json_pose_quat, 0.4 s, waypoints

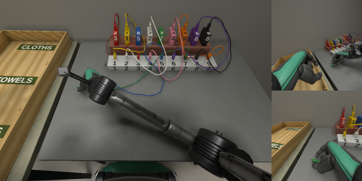R 448 222 33, 4 66 -75, 100 -7 0, 8, tips 15 31 124, 15 63 125, 6 44 75, -10 40 66, -22 39 60. L 342 399 193, 16 -55 -82, -96 11 -26, 13, tips 15 -28 124, 15 -67 125, 6 -44 74, -10 -40 66, -21 -39 59. Base. Head 0 48. Camera 141 0 461, 55 0 -83, 0 -100 0
{"right": {"position": [0.448, 0.222, 0.033], "rotation": [0.244, -0.683, -0.638, -0.258], "gripper": 0.008, "thumb": [0.015, 0.031, 0.124], "index": [0.015, 0.063, 0.125], "middle": [0.006, 0.044, 0.075], "ring": [-0.010, 0.040, 0.066], "little": [-0.022, 0.039, 0.060]}, "left": {"position": [0.342, 0.399, 0.193], "rotation": [0.118, 0.606, -0.736, 0.277], "gripper": 0.013, "thumb": [0.015, -0.028, 0.124], "index": [0.015, -0.067, 0.125], "middle": [0.006, -0.044, 0.074], "ring": [-0.010, -0.040, 0.066], "little": [-0.021, -0.039, 0.059]}, "base": [0.000, 0.000, 0.000], "head": [-0.001, 0.836]}

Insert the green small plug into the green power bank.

{"right": {"position": [0.452, 0.218, 0.012], "rotation": [0.242, -0.686, -0.636, -0.258], "little": [-0.021, 0.039, 0.060]}, "left": {"position": [0.342, 0.398, 0.193], "gripper": 0.012, "index": [0.015, -0.066, 0.125], "ring": [-0.010, -0.040, 0.065]}, "head": [-0.003, 0.833]}
